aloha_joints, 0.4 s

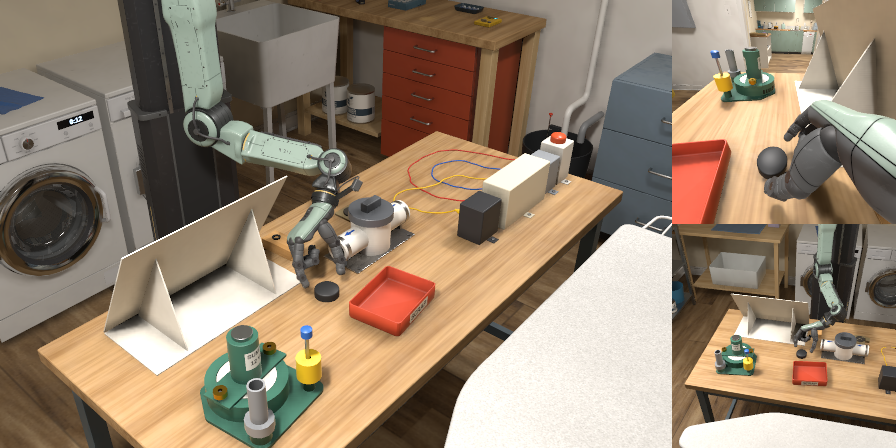R joints -38 -5 91 -48 -89 141, 488 86 893, 54 0 -84, 0 -100 0, 48, tips 19 10 149, 19 102 150, 8 52 89, -14 49 80. Torso joints 831. Base. Camera 1600 -532 1819, -73 43 -53, 51 86 -1
[-0.662, -0.089, 1.589, -0.835, -1.548, 2.469, 0.42, 0.019, 0.010, 0.149, 0.019, 0.102, 0.150, 0.008, 0.052, 0.089, -0.014, 0.049, 0.080, 0.831, 0.000, 0.000, 0.000]

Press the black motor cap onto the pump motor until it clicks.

[-0.642, -0.060, 1.504, -0.837, -1.496, 2.496, 0.42, 0.019, 0.011, 0.149, 0.019, 0.101, 0.150, 0.008, 0.052, 0.089, -0.014, 0.048, 0.079, 0.831, 0.000, 0.000, 0.000]
